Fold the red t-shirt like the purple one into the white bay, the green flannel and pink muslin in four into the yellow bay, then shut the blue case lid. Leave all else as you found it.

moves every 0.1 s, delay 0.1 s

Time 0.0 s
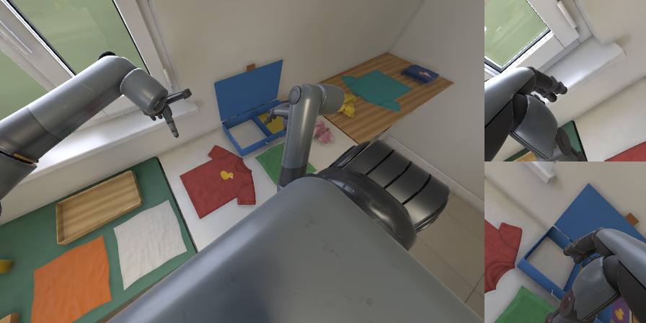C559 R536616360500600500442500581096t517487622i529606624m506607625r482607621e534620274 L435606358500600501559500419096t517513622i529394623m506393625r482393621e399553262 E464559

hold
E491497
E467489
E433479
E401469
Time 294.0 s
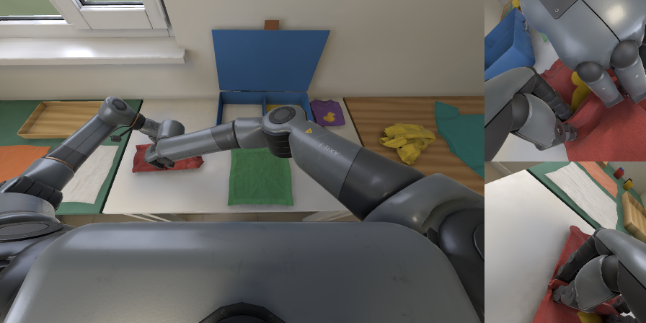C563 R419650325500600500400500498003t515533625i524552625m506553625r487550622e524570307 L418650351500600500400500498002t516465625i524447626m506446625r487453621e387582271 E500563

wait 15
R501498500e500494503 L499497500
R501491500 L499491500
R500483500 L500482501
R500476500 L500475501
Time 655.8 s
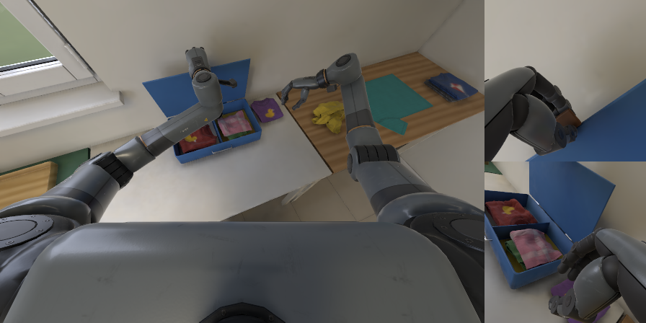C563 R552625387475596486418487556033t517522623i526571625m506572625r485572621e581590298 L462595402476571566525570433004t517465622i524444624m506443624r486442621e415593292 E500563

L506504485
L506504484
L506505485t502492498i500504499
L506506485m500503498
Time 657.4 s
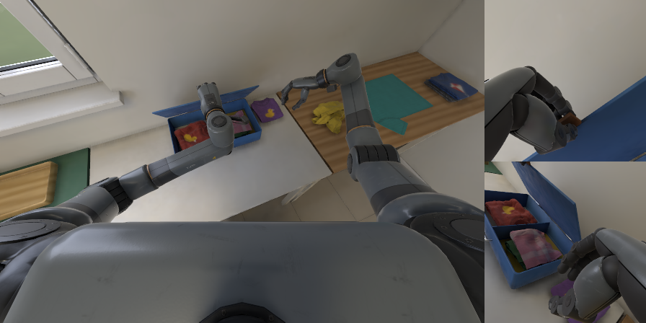C563 R552625387475596486418487555033t517522623i526571625m506572625r485572621e581590298 L471608376475569568524572435002t518464623i524445624m506445624r487443620e414602279 E500563

L504509490e499501497
L503506493
hold
hold
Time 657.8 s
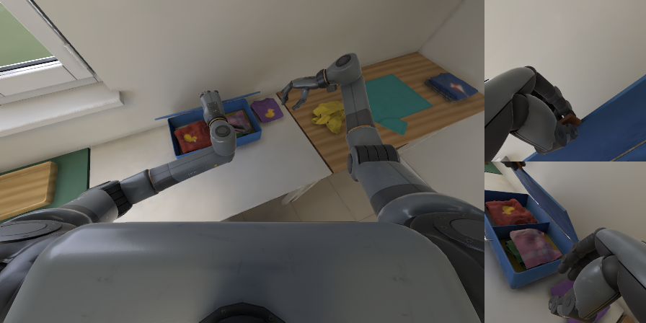C563 R552625387475596486418487556033t517522623i526571625m506572625r485572621e581590297 L473612373474569568524573436002t518464623i524445624m506445624r487443620e414603277 E500563

Lt500492498i500504499m500503499
hold
L500500499
L501502497501500500500t501491497m500504498
L502505495
L503509492501500501500
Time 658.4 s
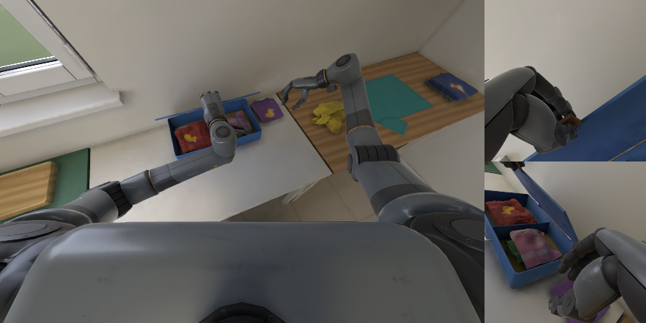C563 R552625387475596486418487556033t517522623i526571625m506572625r485572621e581590297 L473612372474568569524573436002t517464623i524445624m506445624r487443620e414604276 E500563

L504512489502500501500
L504514488
L503513490502500500500
L503514490503500501500
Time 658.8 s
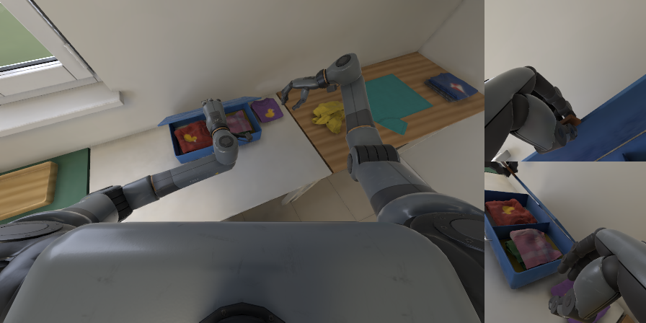C563 R552625387475596486418487556033t517522623i526571625m506572625r485572621e581590297 L474617368474566570523575438002t517464623i524446624m506446624r487443620e414605274 E500563

L504514490503500501500
L503514490502500501500
L503515491502500501500
L503515491502500501500e502502498
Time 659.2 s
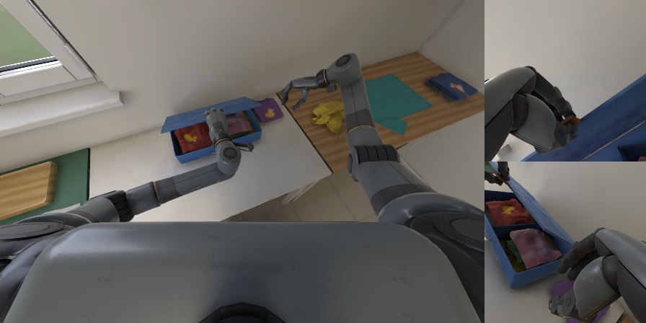C563 R552625387475596486418487556033t517522623i526571625m506572625r485572621e581590297 L476623364473563573522578441002t517464623i524446624m506446624r487443620e415607271 E500563

L503515491502500501500
L502515493502500501500
L502515492
L502515493502500500500
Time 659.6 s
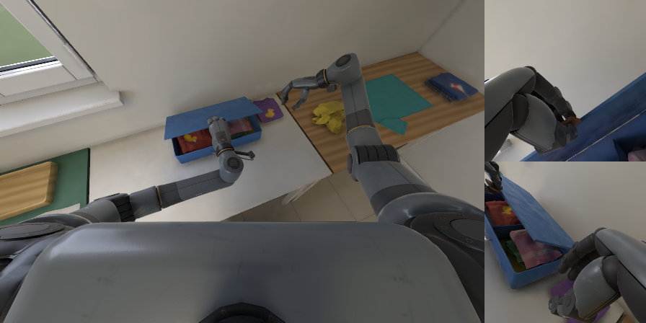C563 R552625387475596486418487556033t517522623i526571625m506572625r485572621e581590297 L477630361472560575521580444002t517465623i524446624m506446623r487443620e416608270 E500563

L502516493
L502516493502500501500
L502516494
L501517495502500501500
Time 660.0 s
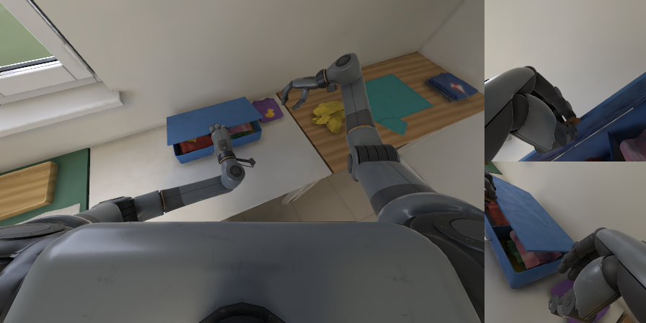C563 R552625387475596486418487556033t517522623i526571625m506572625r485572621e581590297 L478637358472557577520582446003t517465623i524446624m506446623r487443620e418610268 E500563

L501517495
L501516496501500500500t500489497m500503499
L501516496502500500500
L500514497
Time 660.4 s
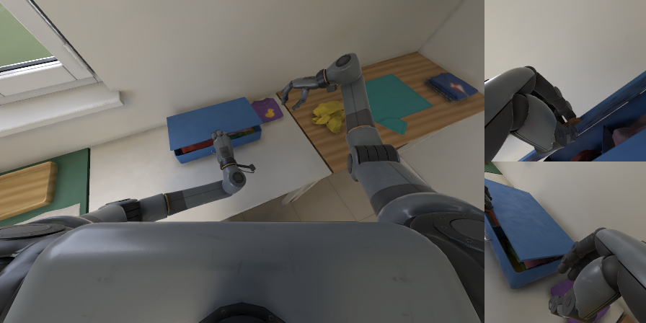C563 R552625387475596486418487556033t517522623i526571625m506572625r485572621e581590298 L479644356471555579519584449003t517466623i524446624m506446623r487443620e421611267 E500563

L500509498500500501500e503500503
L500505499
hold
hold
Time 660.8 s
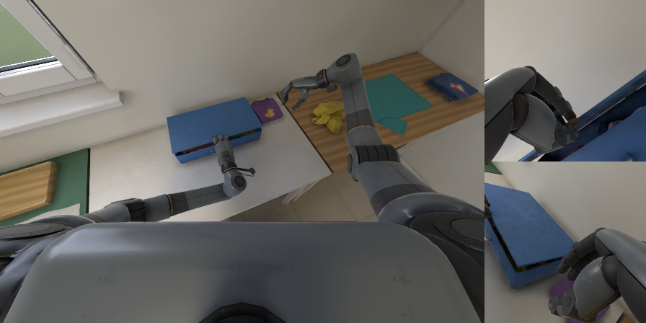C563 R551625387475596486418487556033t517522623i526571625m506572625r485572621e581590297 L479649355470553580518585450004t517466624i524445624m506445624r487443620e423612268 E500563

hold
L499501500500500499500
L499503499
L499505499
L499506500
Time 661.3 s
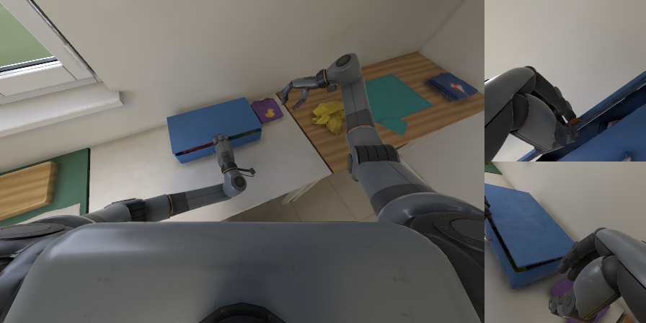C563 R551625387475596486418487556033t517522623i526571625m506572625r485572621e581590298 L479649355470552580518585451004t517466624i524445624m506445624r487443620e423612268 E500563

L499507500
L499507499
L499507500
L499508500
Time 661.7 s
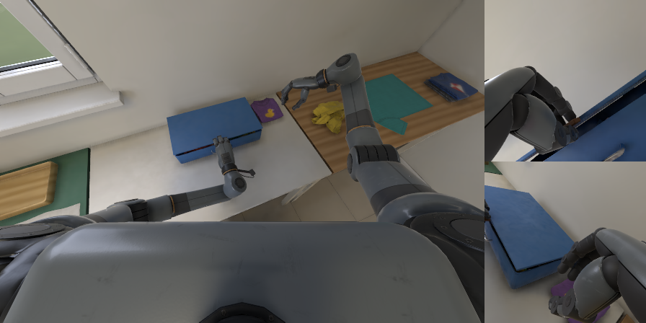C563 R551625387475596486418487555033t517522623i526571625m506572625r485572621e581590298 L479652355470552580518585451005t517467624i524445624m506445624r487443620e425612268 E500563

L499507500
L499507500
L499506500
L499505500
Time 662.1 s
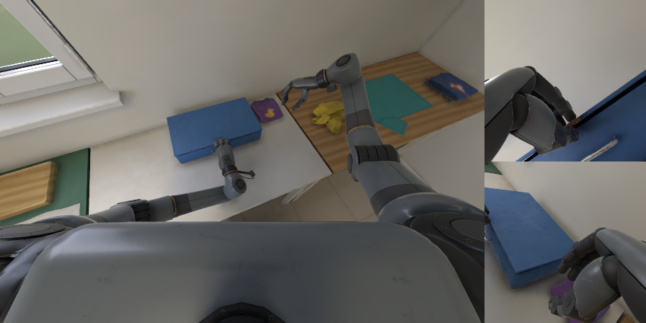C563 R551625387475596486418487555033t517522623i526571625m506572625r485572621e581590298 L479655355470552580518586451006t517468624i524445624m506444624r487443620e426613268 E500563

Lt501486496i500503499m500503500
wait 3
L499502501
hold
L499503501
L499504501
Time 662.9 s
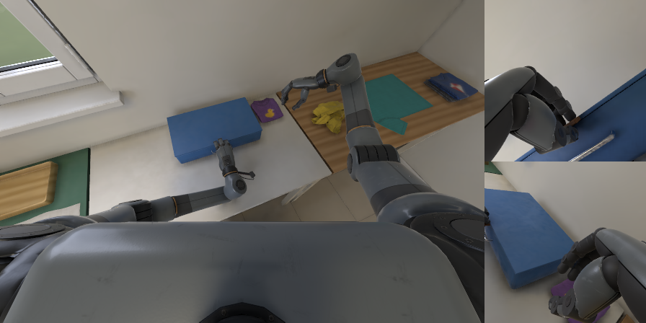C563 R551625387475596486418487555033t517522623i526571625m506572625r485572621e581590298 L479656355470552580518585451007t517467624i524444625m506443625r487443620e427613268 E500563

hold
hold
Lt501490497
L499502501t500497499i500502499m500502499
L499501501t500501500i500499500m500499500r500499500
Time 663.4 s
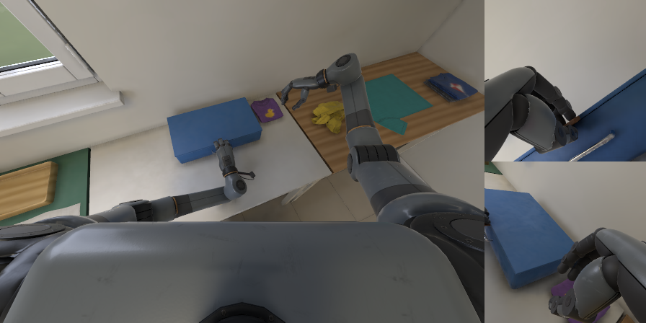C563 R551625387475596486418487555033t517522623i526571625m506572625r485572621e581590298 L479656355470552580518586452007t517466624i524443625m506442625r487443620e427613268 E500563

Lt500501500i500499500r500498500
L499500500t500502500i500498500m500498500r500497500
L499499500t500502500i500498500m500497500r500497500
Lt500504500i501494500m500494500r500496500
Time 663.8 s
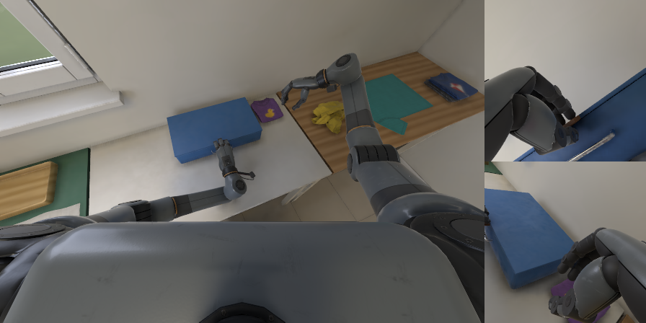C563 R552625387475596486418487556033t517522623i526571625m506572625r485572621e581590298 L479656354471553580518585451011t516469624i525441625m506441625r486441620e427613267 E500563

Lm500496500
Lt500501500i500496500r500497501
Lt500499500i500499500
hold
L502500497
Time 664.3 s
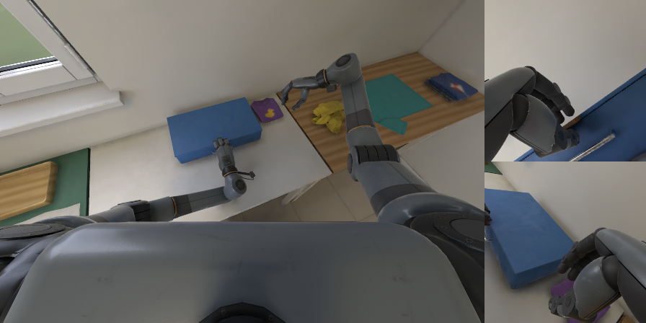C563 R552625387475596486418487555033t517522623i526571625m506572625r485572621e581590298 L479656355471553580519585450019t516471624i525436625m506436625r486437621e426613267 E500563

L503500493
L504500489
L505499487
L505499485
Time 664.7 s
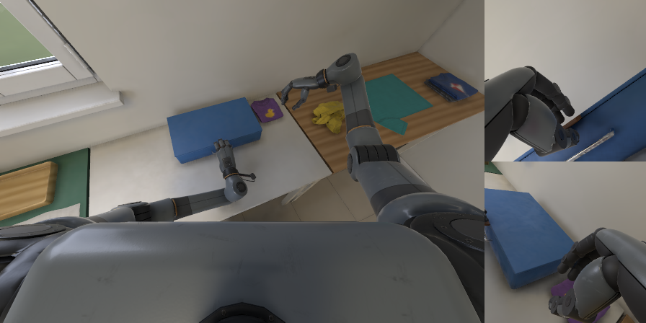C563 R552625387475596486418487556033t517522623i526571625m506572625r485572621e581590298 L480656352471553580519585450018t516471624i525436625m506436625r486436621e426613266 E500563

L505500485
L504501489
L503500492
hold
